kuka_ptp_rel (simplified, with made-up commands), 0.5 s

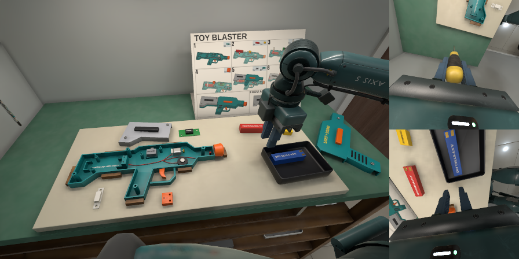R joints 87 76 -84 122 -89 93 -35, 367 -321 109, 0 0 -100, -99 16 0, 23. L joints 110 28 -87 47 95 -111 -81, 586 277 301, 1 0 -100, -98 21 -1, 29. Torso joints 348. Base. Head -19 43. Camera 108 -27 461, 69 -24 -68, -33 -95 0

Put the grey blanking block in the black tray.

R: PTP_REL {A1 1.34, A2 -25.74, A3 -1.73, A4 -9.49, A5 -0.63, A6 -0.21, A7 17.38}
L: PTP_REL {A1 0.04, A2 0.00, A3 0.01, A4 0.05, A5 0.01, A6 -0.03, A7 0.05}
L: GRIP(0.4)
